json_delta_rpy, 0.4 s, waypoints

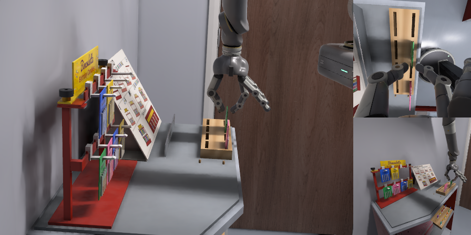R 302 -412 129, -2 -9 -100, -97 24 0, 16, tips 0 -21 176, 30 124 157, 0 18 178, -30 124 157. Base. Camera 775 1271 564, -17 -95 -27, -99 17 4

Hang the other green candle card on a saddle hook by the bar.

{"arm": {"position": {"x": -0.1, "y": -0.1, "z": -12.7}, "rotation": {"roll": -0.1, "pitch": 0.0, "yaw": 0.0}, "thumb": {"thumb_x": 0.0, "thumb_y": 0.4, "thumb_z": -0.1}, "index": {"index_x": 0.0, "index_y": 0.3, "index_z": -0.2}, "middle": {"middle_x": 0.0, "middle_y": 0.1, "middle_z": 0.0}, "ring": {"ring_x": 0.0, "ring_y": -0.5, "ring_z": 0.4}}, "base": {"forward": 0.1, "left": 0.0, "turn_left": 0.0}}
